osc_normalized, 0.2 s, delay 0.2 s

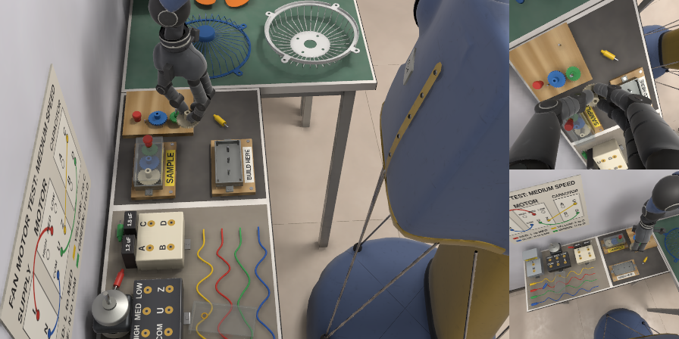R 591 -98 104, -5 1 -100, -93 36 5, 2, tips 0 -12 177, 15 9 177, -15 15 179. Base. Camera 402 841 1093, 3 -62 -79, -100 -5 0

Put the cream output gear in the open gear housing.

[-0.189, 0.204, -0.031, 0.004, 0.003, 0.177, 1.00, 0.000, 0.000, 0.000, 0.000, 0.000, 0.000, 0.000, 0.000, 0.000, 0.000, 0.000, 0.000]
